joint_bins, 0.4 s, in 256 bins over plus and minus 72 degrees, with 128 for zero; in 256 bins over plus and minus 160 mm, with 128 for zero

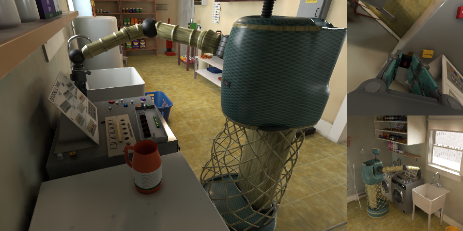R joints 106 46 52 65 113 66 -17, 921 -510 76, 9 3 -100, -48 88 -2, 25. Torso joints 669. Base. Camera 718 813 573, -26 -84 -47, -96 29 1

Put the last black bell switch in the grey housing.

145 142 117 165 115 123 179 0 128 128 128 128
